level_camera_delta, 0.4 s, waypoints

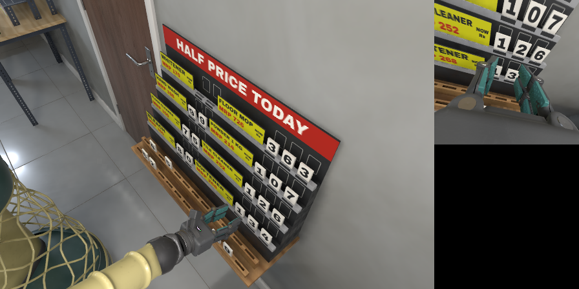R 26 787 413, 73 34 59, 64 -1 -77, 44. Base. Camera 989, 0 74 67, 100 1 0

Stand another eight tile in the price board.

R442623497500500500499 B500500500
